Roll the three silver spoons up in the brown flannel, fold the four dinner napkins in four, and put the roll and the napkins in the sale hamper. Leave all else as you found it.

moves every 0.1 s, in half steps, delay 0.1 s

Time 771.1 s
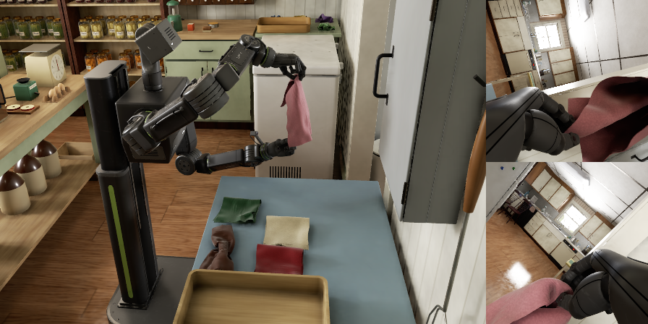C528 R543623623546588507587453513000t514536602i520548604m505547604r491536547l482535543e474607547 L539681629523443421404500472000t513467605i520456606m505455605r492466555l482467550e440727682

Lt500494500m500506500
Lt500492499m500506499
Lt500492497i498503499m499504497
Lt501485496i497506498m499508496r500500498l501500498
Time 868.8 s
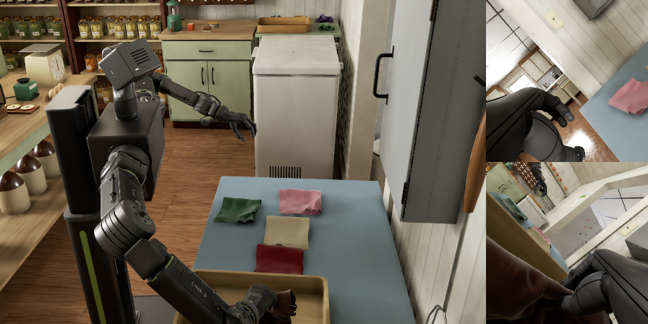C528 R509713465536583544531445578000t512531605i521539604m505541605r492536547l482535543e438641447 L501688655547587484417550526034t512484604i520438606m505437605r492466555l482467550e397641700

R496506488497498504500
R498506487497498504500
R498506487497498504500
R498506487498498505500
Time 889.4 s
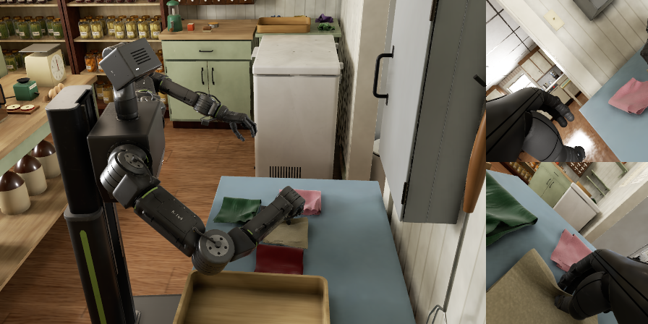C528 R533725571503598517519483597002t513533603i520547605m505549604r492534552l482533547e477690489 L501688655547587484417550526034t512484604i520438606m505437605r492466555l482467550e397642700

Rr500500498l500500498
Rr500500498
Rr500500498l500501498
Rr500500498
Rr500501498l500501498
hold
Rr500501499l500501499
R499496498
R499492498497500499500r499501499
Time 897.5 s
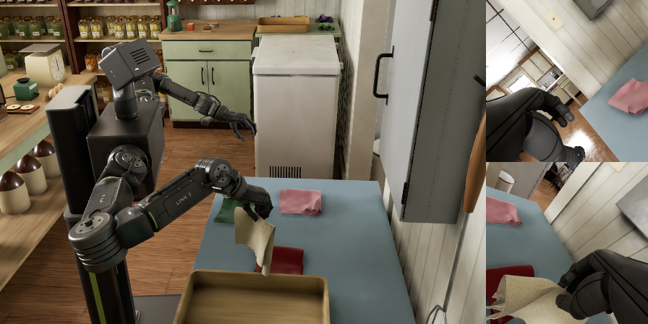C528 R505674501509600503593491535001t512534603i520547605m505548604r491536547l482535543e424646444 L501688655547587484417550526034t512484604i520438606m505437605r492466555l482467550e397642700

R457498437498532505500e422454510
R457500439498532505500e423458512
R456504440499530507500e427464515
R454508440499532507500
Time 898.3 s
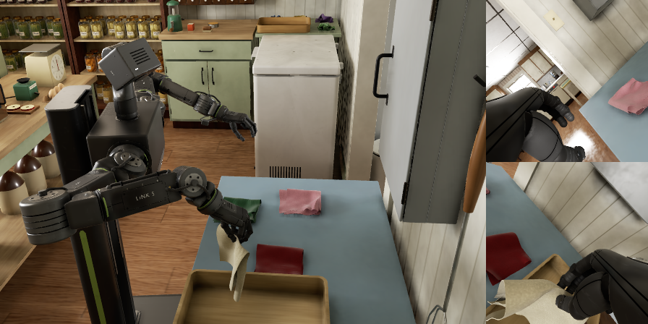C528 R492676483502600500600498503001t512533603i520546605m505548604r491536547l482535543e401633449 L501688655547587484417550526034t512484604i520438606m505437605r492466555l482467550e397642700

R471520465500520509500
R480522474500518509500
R490526485500514509500
R498532492500510509500
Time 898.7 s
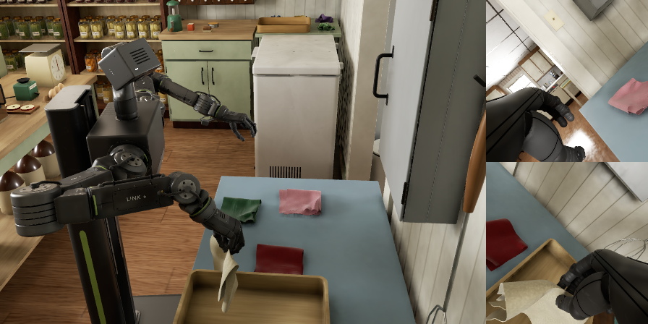C528 R487679477498600500600502492001t512533603i520546605m505548604r491536547l482535543e395630451 L501688655547587484417550526034t512484604i520438606m505437605r492466555l482467550e397642700

R507540496501506511500
R513542498501506511500
R513540498500504509500
R511534499499504507500
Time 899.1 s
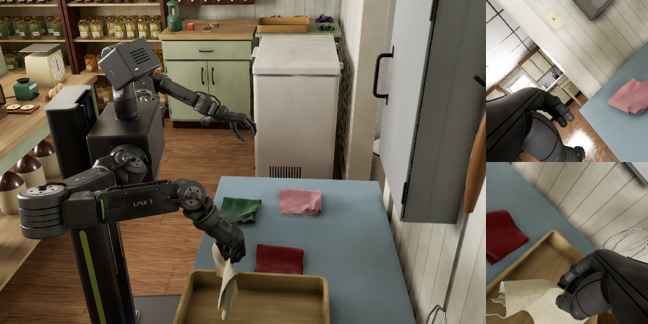C528 R488685477492600501599508488001t512533603i520546605m505548604r491536547l482535543e399630450 L501688655547587484417550526034t512484604i520438606m505437605r492466555l482467550e397642700

R506522499500502504500
Rt502509497
hold
hold
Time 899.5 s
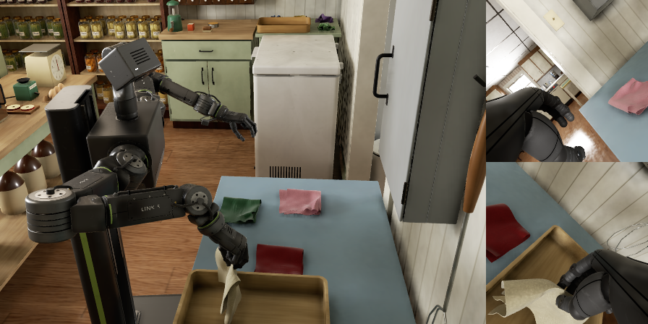C528 R489689476490599501599510487001t512533603i520546605m505548604r491536547l482535543e402632448 L501688655547587484417550526034t512484604i520438606m505437605r492466555l482467550e397642700

R500500500
hold
hold
hold
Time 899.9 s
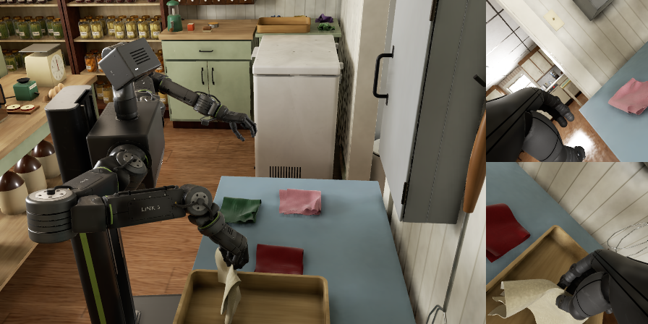C528 R489689476490599501599511487001t512533603i520546605m505548604r491536547l482535543e403632448 L501688655547587484417550526034t512484604i520438606m505437605r492466555l482467550e397642700

hold
R504504500
R511508499501500502500
R519516497
R527522495502500504500
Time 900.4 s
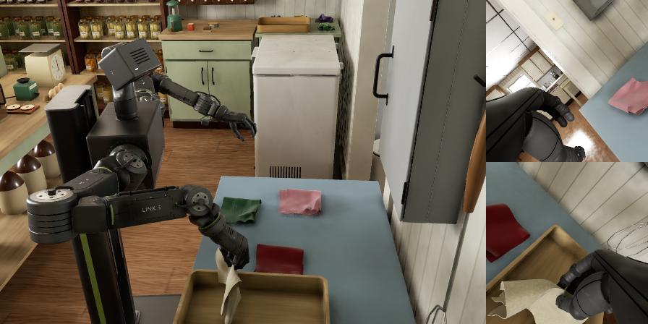C528 R490689476489599501599511487001t512533603i520546605m505548604r491536547l482535543e403632448 L501688655547587484417550526034t512484604i520438606m505437605r492466555l482467550e397642700

R532526493500500504500
R537530493501500506500
R539534493501500506500
R543538492501500506500
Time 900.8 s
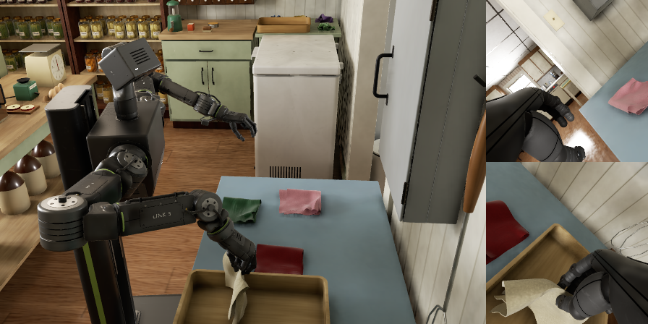C528 R495693475487599502598513487001t512533603i520546605m505548604r491536547l482535543e409636446 L501688655547587484417550526034t512484604i520438606m505437605r492466555l482467550e397642700

R546542492502502508500
R547542492500504509500
R548542493500504509500
R546540494499504507500
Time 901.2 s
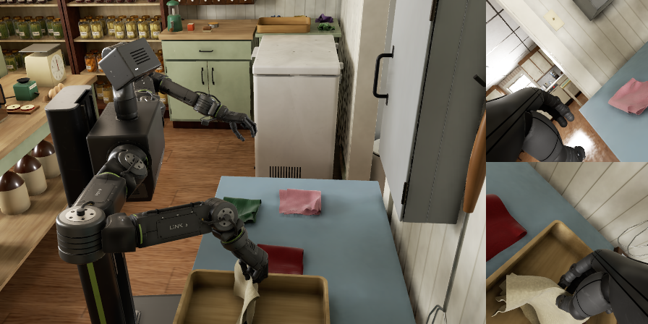C528 R501699474483598503598518487001t512533603i520546605m505548604r491536547l482535543e418642445 L501688655547587484417550526034t512484604i520438606m505437605r492466555l482467550e397642700

R544538493501502506500
R540536495501502506500
R539534493501502506500
R538532496
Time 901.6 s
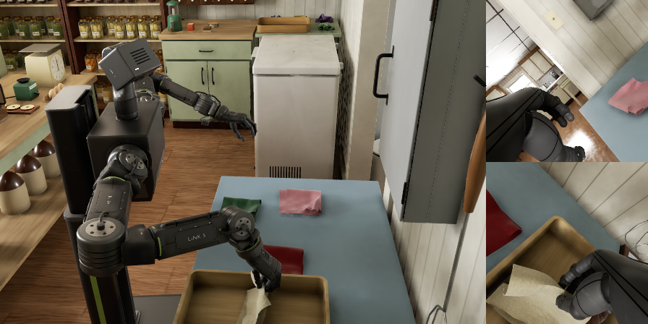C528 R508705473478598503596522485001t512533603i520546605m505548604r491536547l482535543e426650444 L501688655547587484417550526034t512484604i520438606m505437605r492466555l482467550e397642700

R538532496500502504500
R538532496500502504500
R538532494501502506500
R536532495501502506500
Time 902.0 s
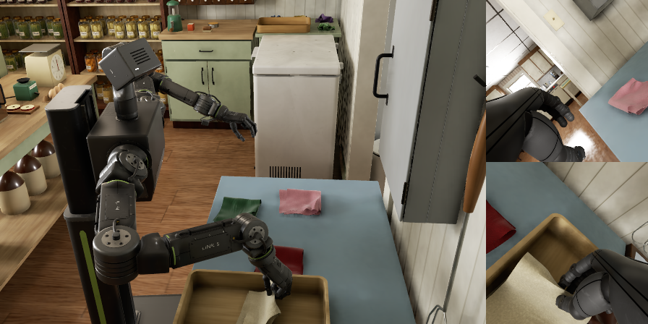C528 R514710472476597504596525484001t512533603i520546605m505548604r491536547l482535543e433656446 L501688655547587484417550526034t512484604i520438606m505437605r492466555l482467550e397642700

R534530496501502506500
R531528495501502506500
R531528495501502506500
R529528496501502506500
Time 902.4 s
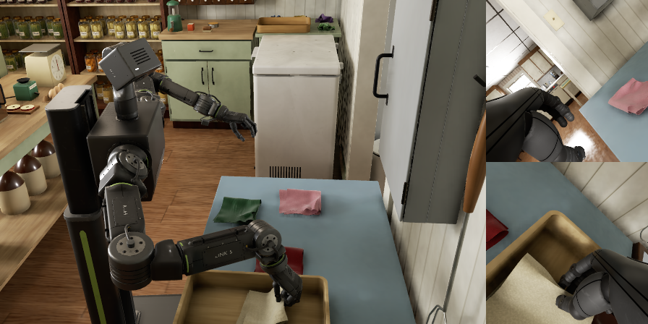C528 R520715472472596505594529483001t512533603i520546605m505548604r491536547l482535543e439661448 L501688655547587484417550526034t512484604i520438606m505437605r492466555l482467550e397642700

R528526497501504506500
R523524497501504506500
R519520497
R514516497500502504500
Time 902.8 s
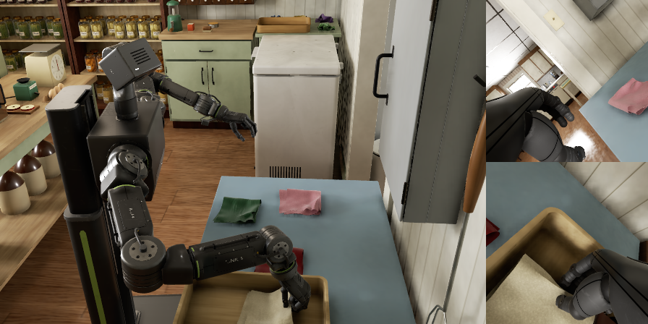C528 R524719471468595506593532482001t512533603i520546605m505548604r491536547l482535543e444666450 L501688655547587484417550526034t512484604i520438606m505437605r492466555l482467550e397642700

hold
hold
R500502500
hold
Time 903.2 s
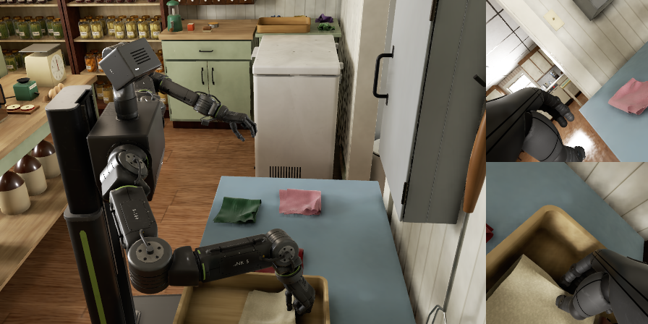C528 R526722471466594507592534482001t512533603i520546605m505548604r491536547l482535543e447668451 L501688655547587484417550526034t512484604i520438606m505437605r492466555l482467550e397642700

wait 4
R498498501
hold
hold
R501498502500500496500t502508498
R501500502497498490500t502503499i499499499m500499499r500500502l501499503
R502502499496498484500t501497500i500503500m500502500r501497505l501498504
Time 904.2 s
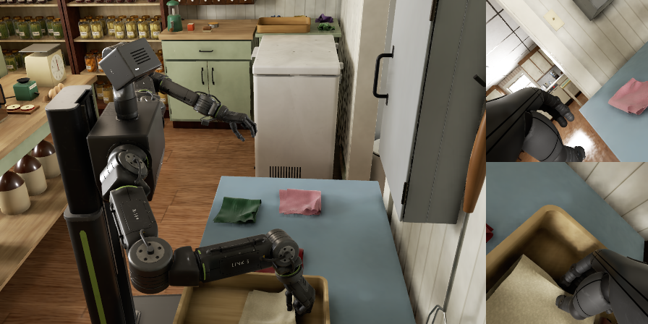C528 R526722471467594507592534482001t512533603i520546605m505548604r491536547l482535543e447668451 L501688655547587484417550526034t512484604i520438606m505437605r492466555l482467550e397642700

R504502498496498479500t501495501i500505501m501503501r500499505
R505502497497498477500t501491501i500508500m501506501
R504502498496498475500t500494501i500505500m500504501r500500502l500500501
R504502498496498475500t500495500i500504500m500504500r500500502l500500501
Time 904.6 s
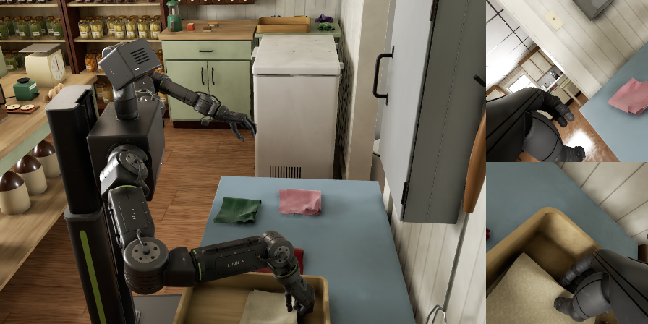C528 R527722471475597505595525482010t513529604i520551605m505551605r491534552l482533547e444667450 L501688655547587484417550526034t512484604i520438606m505437605r492466555l482467550e397642700

R502502499494498476500l500500501
R503502501494498476500t500498500i500502500m500502500r500500502l500500501
R503502501495498478500t500498500i500502500m500502500l500500501
R503502501498498479500l500500501
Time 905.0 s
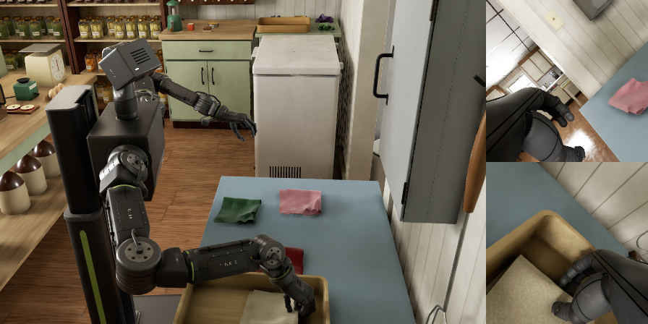C528 R529723470488599502598512482018t513524604i520555605m505555605r492534554l482533548e440665449 L501688655547587484417550526034t512484604i520438606m505437605r492466555l482467550e397642700

R503500501498498479500l500500501
R504500500497498481500t500499500
R507498501498496483500
R508498498497496486500
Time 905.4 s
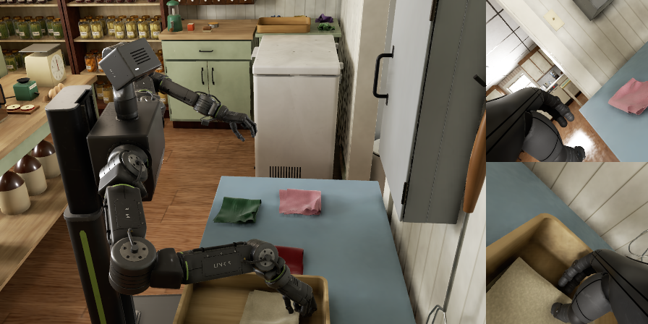C528 R530723470499600500599501483021t512522604i520556605m505556605r492534555l482533549e438664448 L501688655547587484417550526034t512484604i520438606m505437605r492466555l482467550e397642700

R509498500498498487500
R509498500499498489500
R507496501498498492500i500501500m500501500
R504488500498496492500
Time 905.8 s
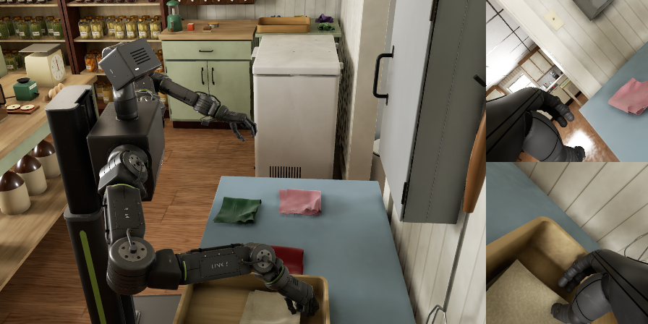C528 R531723470506600499599494485022t512522604i520556605m505556605r492534555l482533549e437664447 L501688655547587484417550526034t512484604i520438606m505437605r492466555l482467550e397642700

R502478499499496494500t500499500
R500464500500494496500
R500454500500494496500t500498500i500501500m500501500
R497450499501492497500
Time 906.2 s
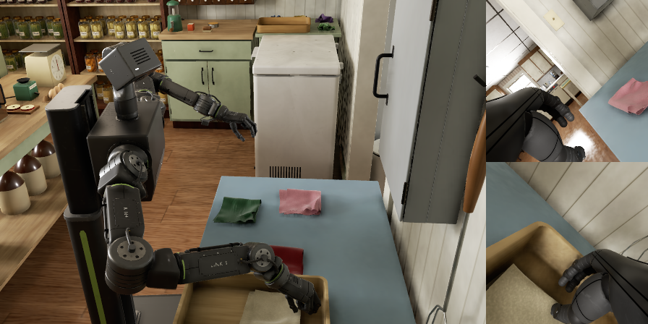C528 R532721470509600499599490487023t512522604i520557605m505557605r492534555l482533549e436663447 L501688655547587484417550526034t512484604i520438606m505437605r492466555l482467550e397642700

R496448497499490498500i500502500m500502500
R491446496500488500500i500501500
R488446495500486500500t500498500i500502500
R485448492500486500500i500501500m500501500
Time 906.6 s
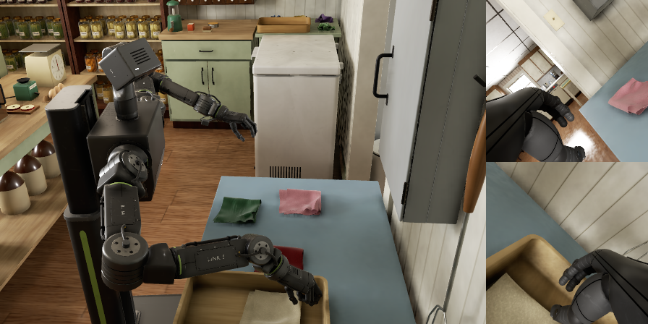C528 R532713470511599499599489492026t512520604i520559605m505559605r492534555l482533549e435660446 L501688655547587484417550526034t512484604i520438606m505437605r492466555l482467550e397642700

R484450490500486500500i500501500m500501500
R487458491500488500500i500501500m500501500
R487466493
R491478496500494500500
